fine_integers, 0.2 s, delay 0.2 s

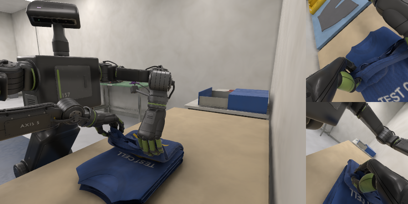R 292 7 929, -1 38 -92, 1 92 38, 1, tips 24 46 120, 23 67 128, 9 57 129, -13 71 122, -27 73 110. L 492 3 932, 0 38 -92, 0 92 38, 5, tips 17 -43 121, 20 -64 125, 4 -61 125, -13 -57 122, -28 -58 109. Base. Camera 785 -455 1202, -53 83 -21, 84 54 0
29174,715,92924,-66,-30687,-6074,121,2427,4577,11989,2261,6659,12782,877,5737,12917,-1274,7060,12159,-2722,7266,10952,49174,297,93175,-60,-30780,-6141,488,1712,-4270,12098,2031,-6369,12538,406,-6148,12517,-1258,-5710,12219,-2800,-5754,10946,0,0,0

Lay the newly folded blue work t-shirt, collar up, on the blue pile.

29258,-2663,90687,-184,-30497,-6928,0,1847,6277,11157,2142,5561,12519,521,3930,11972,-1270,7044,12155,-2712,7329,10951,49225,-3250,90765,-62,-30651,-6923,0,1917,-6307,11079,2015,-4539,11857,488,-5239,12128,-1229,-5667,12130,-2792,-5750,10948,-3,4,2
